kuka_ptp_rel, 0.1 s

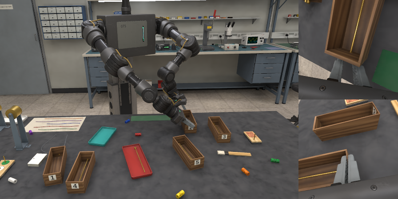R joints 69 1 -122 43 0 12 -91, 691 58 49, 37 69 -62, 88 -48 0, 3. L joints 78 0 -127 87 -75 -31 -26, 510 148 22, 35 34 -87, -42 -77 -47, 21. Torso joints 830. Base. Camera 1514 -667 635, -81 46 -37, 50 87 -2

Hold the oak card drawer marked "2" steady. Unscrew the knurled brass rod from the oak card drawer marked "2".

R: PTP_REL {A1 0.01, A2 0.12, A3 0.01, A4 0.12, A5 0.07, A6 0.00, A7 -0.02}
R: GRIP(0.0)
L: PTP_REL {A1 0.23, A2 0.59, A3 0.30, A4 0.58, A5 0.71, A6 0.00, A7 -0.56}
L: GRIP(0.0)
